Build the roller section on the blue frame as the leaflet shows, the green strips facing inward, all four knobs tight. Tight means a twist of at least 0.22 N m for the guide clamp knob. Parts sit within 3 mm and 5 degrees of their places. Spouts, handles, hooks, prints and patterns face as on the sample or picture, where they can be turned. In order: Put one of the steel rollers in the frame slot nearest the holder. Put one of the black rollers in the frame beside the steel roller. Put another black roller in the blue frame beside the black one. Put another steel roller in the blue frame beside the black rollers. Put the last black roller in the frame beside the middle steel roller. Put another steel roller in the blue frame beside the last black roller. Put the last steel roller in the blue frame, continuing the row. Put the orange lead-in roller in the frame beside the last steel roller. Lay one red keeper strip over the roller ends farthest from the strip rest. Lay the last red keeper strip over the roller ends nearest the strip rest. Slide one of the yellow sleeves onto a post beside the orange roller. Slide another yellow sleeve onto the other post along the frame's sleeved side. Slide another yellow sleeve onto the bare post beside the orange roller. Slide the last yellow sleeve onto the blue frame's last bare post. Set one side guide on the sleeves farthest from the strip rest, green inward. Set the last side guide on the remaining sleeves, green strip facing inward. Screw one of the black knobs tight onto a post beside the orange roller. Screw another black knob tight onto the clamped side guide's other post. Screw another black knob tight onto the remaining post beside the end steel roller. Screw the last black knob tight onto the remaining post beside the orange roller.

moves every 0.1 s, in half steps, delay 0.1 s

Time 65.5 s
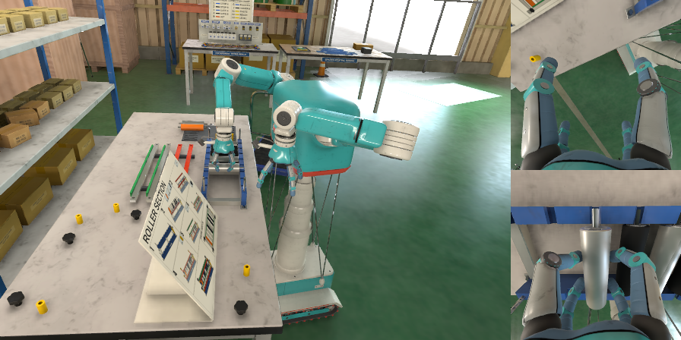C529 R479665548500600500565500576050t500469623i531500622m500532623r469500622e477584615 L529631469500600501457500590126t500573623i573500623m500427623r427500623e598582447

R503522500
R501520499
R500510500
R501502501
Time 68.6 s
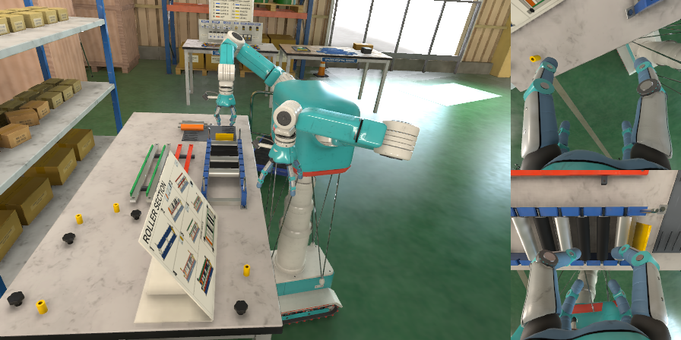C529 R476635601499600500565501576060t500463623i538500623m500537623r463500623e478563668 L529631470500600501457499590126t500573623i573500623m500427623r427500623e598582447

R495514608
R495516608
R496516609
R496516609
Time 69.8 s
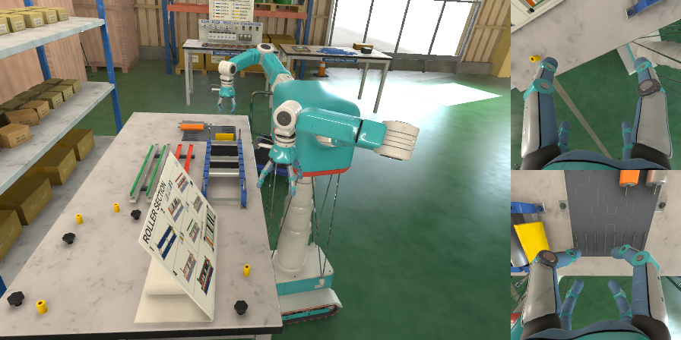C529 R473646671500600499565500576060t500463623i538500624m500537623r463500623e519582723 L529631470500600501457499590126t500573623i573500623m500427623r427500623e598582447

R496518609e565524519
R496518609
R495516608
R495516608
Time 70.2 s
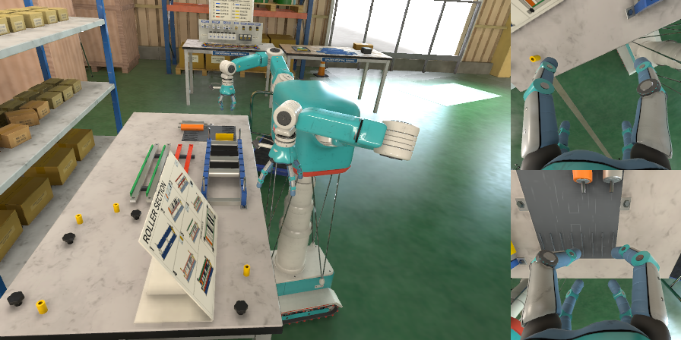C529 R472650691500600499565500576060t500463623i538500624m500537623r463500623e534587728 L529631470500600501457499590126t500573623i573500623m500427623r427500623e598582447

R495516608501500501500
R496516609
R496516606e514510503
R496516603
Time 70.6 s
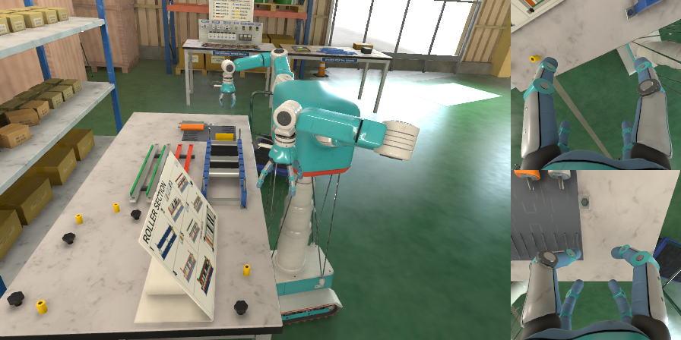C529 R471654717500600499566500575060t500463623i538500624m500537623r463500623e541588728 L529631470500600501457499590126t500573623i573500623m500427623r427500623e598582447

R495514596
R498510576
R497506554
R500502528
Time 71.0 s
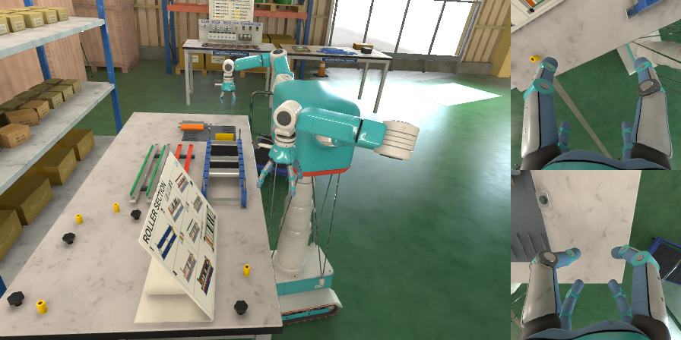C529 R470658735500600499565501576060t500463623i538500624m500537623r463500623e540589729 L529631470500600501457499590126t500573623i573500623m500427623r427500623e598582447

hold
R500498500
hold
R500498500 B500500501
B500500509
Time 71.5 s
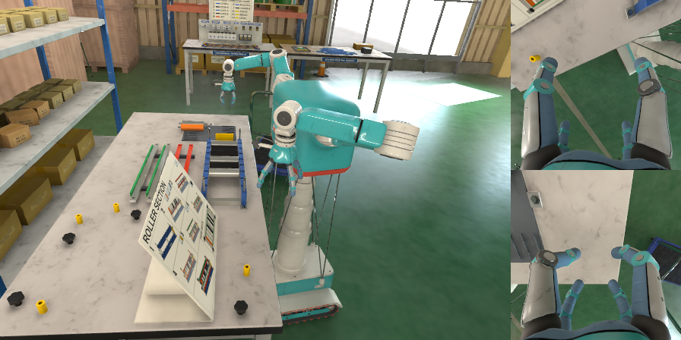C529 R470658738500600500565500576060t500463623i538500624m500537623r463500623e540588728 L529631470500600501457500590126t500573623i573500623m500427623r427500623e598582447

B500500524
R499498499 L503498500 B500500542
B499501556
R497498497 L501498499 B499501566
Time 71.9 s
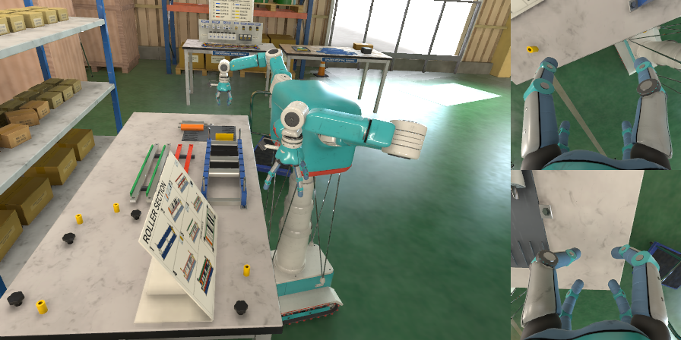C529 R461658732500600499561501579060t500463623i538500624m500537623r463500623e532588727 L536630468500600500452500588126t500573623i573500623m500427623r427500623e606582449

B500502571
R499498499 B500504569
B500505562
B500506551
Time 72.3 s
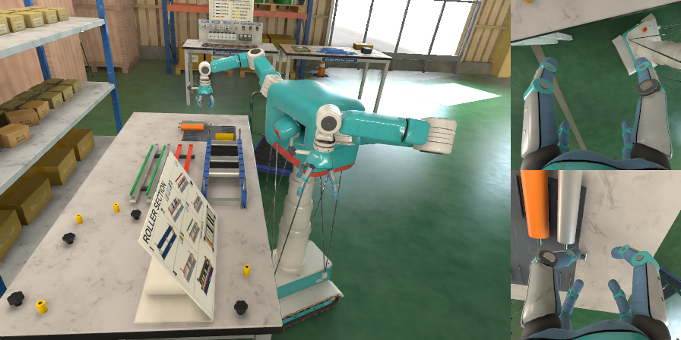C529 R436658710500600500545500589060t500463623i538500624m500537623r463500623e506588718 L559631464500600501436499577126t500573623i573500623m500427623r427500623e631582459

R501498501 B499507535
R503498503 B499508517
L500498500
R504496504 L500498503
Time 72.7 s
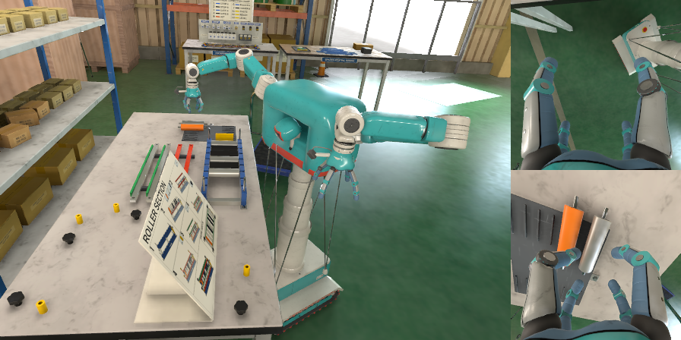C529 R424658697500600500536500593060t500463623i538500624m500537623r463500623e493588712 L571631465500600501429499570126t500573623i573500623m500427623r427500623e643582467

hold
hold
hold
R501498501
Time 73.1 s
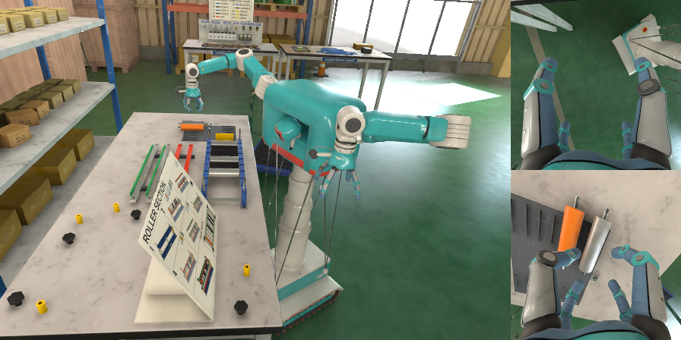C529 R424658696500600500536500593060t500463623i538500624m500537623r463500623e493588712 L572631465500600501428500570126t500573623i573500623m500427623r427500623e644582467

hold
hold
R500472500500504500500 B500500500
R500450500500510500500t500497501i502500500m500503501r497500501
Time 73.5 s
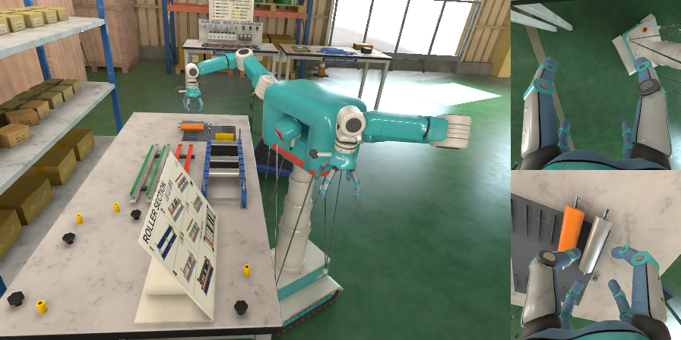C529 R424658696500600500536500593060t500463623i538500624m500537623r463500623e493588712 L572631465500600501428500570126t500573623i573500623m500427623r427500623e644582467

R501452499500520500500
R497470497500528500500m500503500
R493494496500534500500t500499500
R496516499500534500500
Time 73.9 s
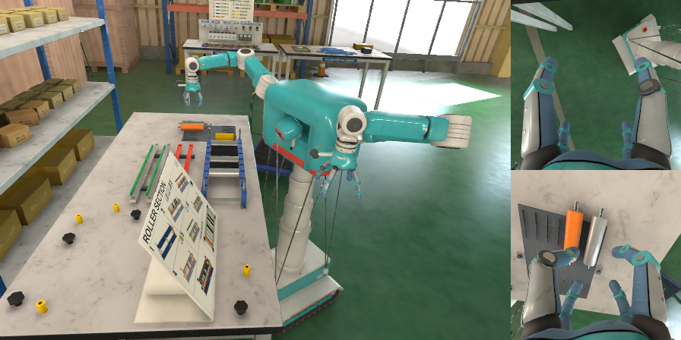C529 R424650696500600500548500588065t500461624i539500623m500539623r461500623e494588712 L572631465500600501428500570126t500573623i573500623m500427623r427500623e644582468

R499548499500528500500
R499570499500520500500
R499568499500510500500
R500550500500504500500
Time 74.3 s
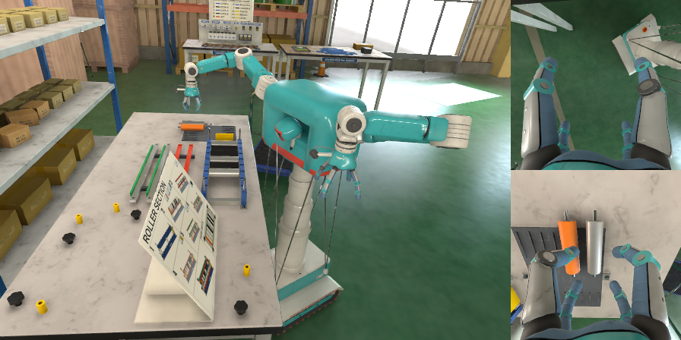C529 R423659696500600500565500576066t500460623i539500623m500540623r461500624e491587711 L572631465500600501428499570126t500573623i573500623m500427623r427500623e644582467

R500524500
R501506501
hold
hold
